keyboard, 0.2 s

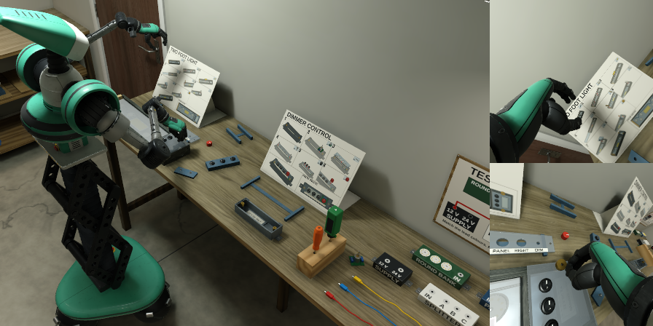R -290 1284 1788, 0 100 1, 100 0 7, 0, tips 22 50 117, 21 56 123, 5 48 120, -10 43 56, -22 41 51. L -406 983 2158, 25 94 25, -88 32 -34, 40, tips 15 -19 124, 23 -74 125, 6 -74 126, -10 -40 66, -22 -39 60. Base. Camera 2232, 1 62 78, 100 -2 0

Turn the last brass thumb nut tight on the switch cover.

R> s1 thumb -8 0 1 index 1 3 3 middle 0 -2 0 L> x1
